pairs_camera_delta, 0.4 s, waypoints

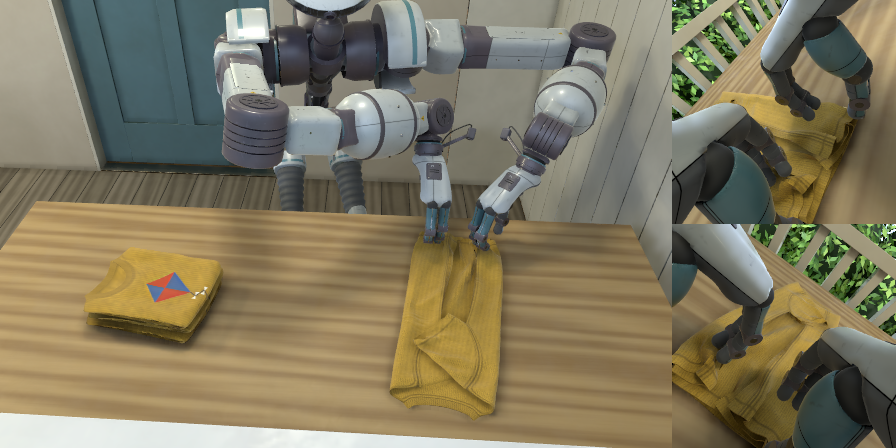R 226 7 1412, 0 79 62, -5 62 -79, 47, tips 21 24 153, 30 92 154, 6 91 155. L 352 23 1395, -2 78 62, 73 -41 54, 48, tips 21 -24 153, 30 -92 155, 6 -92 155. Base. Camera 944, 0 -77 -63

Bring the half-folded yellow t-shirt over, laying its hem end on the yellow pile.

R: position x=+1 y=+15 z=+19 rotation rx=-2.7 ry=-0.2 rz=+0.1 grip=+1 thumb thumb_x=+0 thumb_y=+0 thumb_z=+0 index index_x=+0 index_y=+0 index_z=+0 middle middle_x=+0 middle_y=+0 middle_z=+0 | L: position x=-1 y=+16 z=+16 rotation rx=-1.9 ry=-1.2 rz=+1.5 thumb thumb_x=+0 thumb_y=+0 thumb_z=+0 index index_x=+0 index_y=+1 index_z=+0 middle middle_x=+0 middle_y=-1 middle_z=+0 | base forward=+0 left=+0 turn_left=+0.0
